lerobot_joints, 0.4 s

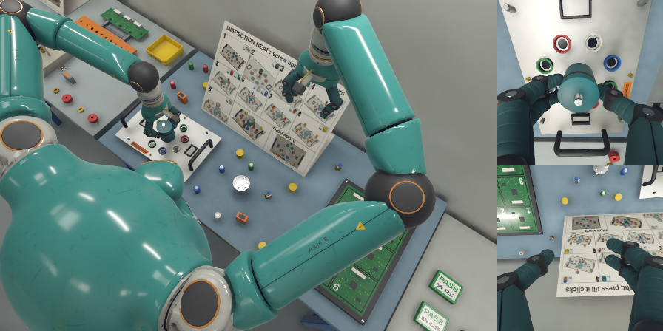R joints 110 54 -70 85 109 -105 -32, 471 -142 322, 0 0 -100, 0 100 0, 66, tips 0 -42 146, 12 41 147, -12 41 146. L joints 83 76 -83 135 -95 75 -106, 313 222 66, 0 1 -100, -100 6 0, 38, tips 0 27 144, 12 -28 146, -12 -28 146. Torso joints 486. Base. Camera 36 -278 897, 36 24 -90, 59 -81 2
{"right_j1.pos": 110.4, "right_j2.pos": 54.4, "right_j3.pos": -70.0, "right_j4.pos": 84.8, "right_j5.pos": 109.5, "right_j6.pos": -104.5, "right_j7.pos": -32.2, "right_grip.pos": 52, "right_thumb_x.pos": 0.0, "right_thumb_y.pos": -42.1, "right_thumb_z.pos": 145.6, "right_index_x.pos": 11.5, "right_index_y.pos": 40.7, "right_index_z.pos": 146.7, "right_middle_x.pos": -11.5, "right_middle_y.pos": 40.8, "right_middle_z.pos": 146.4, "left_j1.pos": 82.9, "left_j2.pos": 76.4, "left_j3.pos": -82.5, "left_j4.pos": 135.2, "left_j5.pos": -94.7, "left_j6.pos": 75.4, "left_j7.pos": -106.2, "left_grip.pos": 30, "left_thumb_x.pos": 0.0, "left_thumb_y.pos": 27.3, "left_thumb_z.pos": 144.3, "left_index_x.pos": 11.5, "left_index_y.pos": -27.9, "left_index_z.pos": 146.4, "left_middle_x.pos": -11.5, "left_middle_y.pos": -28.1, "left_middle_z.pos": 146.2, "t1.pos": 485.5, "forward.pos": 0.0, "left.pos": 0.0, "turn_left.pos": 0.0}

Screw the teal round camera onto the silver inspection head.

{"right_j1.pos": 106.6, "right_j2.pos": 55.5, "right_j3.pos": -70.2, "right_j4.pos": 86.8, "right_j5.pos": 107.1, "right_j6.pos": -101.9, "right_j7.pos": -35.6, "right_grip.pos": 35, "right_thumb_x.pos": 0.0, "right_thumb_y.pos": -30.0, "right_thumb_z.pos": 145.6, "right_index_x.pos": 11.5, "right_index_y.pos": 28.7, "right_index_z.pos": 146.7, "right_middle_x.pos": -11.5, "right_middle_y.pos": 28.7, "right_middle_z.pos": 146.4, "left_j1.pos": 82.8, "left_j2.pos": 76.2, "left_j3.pos": -82.6, "left_j4.pos": 135.0, "left_j5.pos": -94.7, "left_j6.pos": 75.3, "left_j7.pos": -107.1, "left_grip.pos": 25, "left_thumb_x.pos": 0.0, "left_thumb_y.pos": 28.4, "left_thumb_z.pos": 144.4, "left_index_x.pos": 11.5, "left_index_y.pos": -27.9, "left_index_z.pos": 147.4, "left_middle_x.pos": -11.5, "left_middle_y.pos": -28.1, "left_middle_z.pos": 147.2, "t1.pos": 485.6, "forward.pos": 0.0, "left.pos": 0.0, "turn_left.pos": 0.0}
